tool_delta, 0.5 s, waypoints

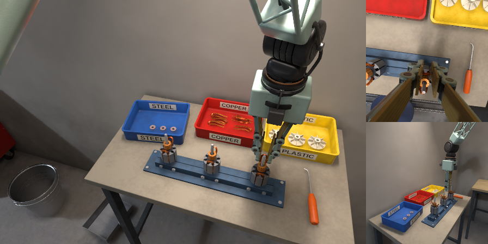R 192 575 456, 0 100 1, 94 0 -34, 17. Base. Camera 701, -4 69 72, 100 6 0

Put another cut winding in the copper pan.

R525491430500503499483 B500500500
